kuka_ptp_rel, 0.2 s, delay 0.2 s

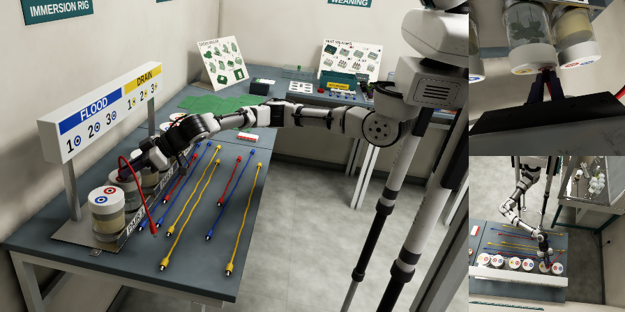R joints 31 77 -84 96 39 -55 49, 915 235 155, 75 35 -56, -42 91 1, 14. Torso joints 688. Camera 484 960 668, 16 -86 -48, -97 -22 8

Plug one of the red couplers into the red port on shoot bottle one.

PTP_REL {A1 -0.37, A2 0.07, A3 -0.19, A4 -0.66, A5 0.58, A6 -0.15, A7 -0.58}
GRIP(0.0)
